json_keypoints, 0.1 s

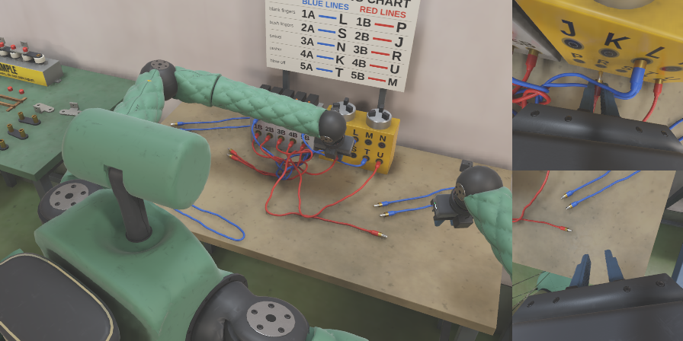R 678 -328 180, 33 28 -90, 64 -76 0, 27. L 863 80 69, 48 13 -87, 25 -97 0, 12. Base. Camera -256 -527 1076, 58 49 -65, 62 -78 -3
{"right": {"points": [638.6, -361.5, 288.6, 662.4, -310.4, 180.1, 692.8, -346.5, 180.0]}, "left": {"points": [804.8, 64.2, 173.2, 866.9, 63.8, 69.2, 858.8, 95.2, 69.3]}, "base": [0.0, 0.0, 0.000]}

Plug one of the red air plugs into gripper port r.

{"right": {"points": [639.2, -360.8, 287.6, 662.9, -309.7, 179.0, 693.4, -345.9, 178.9]}, "left": {"points": [808.9, 65.6, 157.5, 869.7, 70.9, 53.8, 864.7, 90.6, 53.8]}}
